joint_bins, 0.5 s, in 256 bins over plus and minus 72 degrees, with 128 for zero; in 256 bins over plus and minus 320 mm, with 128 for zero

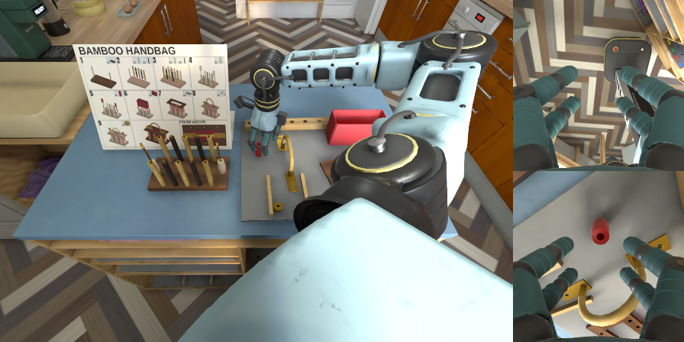R joints 57 94 -70 116 -94 77 -80, 368 -424 79, 0 0 -100, 22 -97 0, 48, tips 19 -32 131, 19 32 131, -19 32 131, -19 -31 131. L joints 155 67 -118 116 -54 109 -41, 342 279 370, 0 0 -100, 0 -100 0, 40, tips 19 28 131, 19 -28 131, -19 -28 131, -19 28 131. Torso joints 757. Base. Head -51 54. Camera 99 -57 567, 37 -45 -81, -77 -63 0

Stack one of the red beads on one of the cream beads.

126 126 127 126 126 125 128 64 128 133 128 128 123 128 128 123 128 128 133 128 128 128 128 128 128 128 128 92 128 128 128 128 128 128 128 128 128 128 128 128 128 128 128 128 128 128
